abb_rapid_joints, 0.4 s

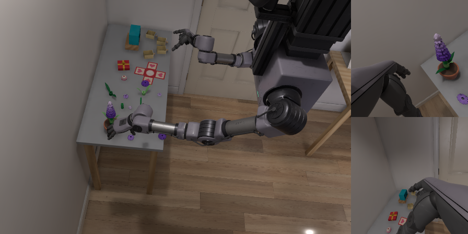R joints -21 26 128 -30 -79 123, 400 -464 1225, 72 -11 -68, -6 -99 9, 72, tips 15 -12 123, 26 105 125, 5 44 75, -11 40 66, -27 38 60. L joints 31 -15 50 158 45 -166, 623 -3 992, 0 0 -100, -100 0 0, 96, tips 15 12 123, 26 -105 124, 5 -106 125, -16 -106 122, -40 -102 103. Torso joints 718. Base. Camera 466 825 2296, -7 -59 -80, -99 -4 11
T_ROB_R: MoveAbsJ [-20.5,26.4,127.9,-30.0,-78.6,123.1], vmax, fine, tool0;
T_ROB_R: g_MoveTo 71.7;
T_ROB_R: Set_thumb [15.0,-12.3,123.0];
T_ROB_R: Set_index [25.9,105.1,124.5];
T_ROB_R: Set_middle [5.0,43.7,74.5];
T_ROB_R: Set_ring [-11.3,40.5,66.2];
T_ROB_R: Set_little [-27.0,37.7,59.8];
T_ROB_L: MoveAbsJ [30.6,-15.4,49.9,158.3,45.4,-166.1], vmax, fine, tool0;
T_ROB_L: g_MoveTo 96.0;
T_ROB_L: Set_thumb [15.0,12.0,123.1];
T_ROB_L: Set_index [25.9,-105.4,124.4];
T_ROB_L: Set_middle [5.0,-106.2,125.3];
T_ROB_L: Set_ring [-16.1,-106.3,121.7];
T_ROB_L: Set_little [-39.7,-102.0,103.2];
Set_torso [717.9];
Set_base [0.0,0.0,0.0];

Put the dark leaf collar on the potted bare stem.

T_ROB_R: MoveAbsJ [-20.8,25.1,130.3,-24.7,-87.6,129.3], vmax, fine, tool0;
T_ROB_R: g_MoveTo 71.2;
T_ROB_R: Set_thumb [15.0,-12.0,123.1];
T_ROB_R: Set_index [25.9,104.4,124.4];
T_ROB_R: Set_middle [5.0,43.7,74.9];
T_ROB_R: Set_ring [-11.1,40.5,66.1];
T_ROB_R: Set_little [-26.7,37.7,59.7];
